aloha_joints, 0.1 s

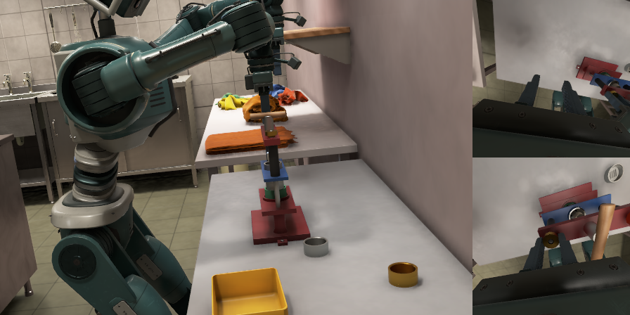R joints 107 4 -96 92 -73 85 -90, 382 68 268, -1 0 -100, -5 -100 0, 27. L joints 133 55 -116 100 -65 96 -139, 435 292 366, 0 0 -100, 0 -100 0, 42. Torso joints 394. Base. Camera 320 -1334 496, -2 97 -22, 99 -1 -11
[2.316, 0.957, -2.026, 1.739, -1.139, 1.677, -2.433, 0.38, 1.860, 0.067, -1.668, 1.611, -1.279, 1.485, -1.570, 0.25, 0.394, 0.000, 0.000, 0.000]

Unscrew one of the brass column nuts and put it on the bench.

[2.317, 0.957, -2.026, 1.740, -1.139, 1.677, -2.433, 0.38, 1.833, 0.069, -1.622, 1.604, -1.314, 1.533, -2.027, 0.00, 0.394, 0.000, 0.000, 0.000]
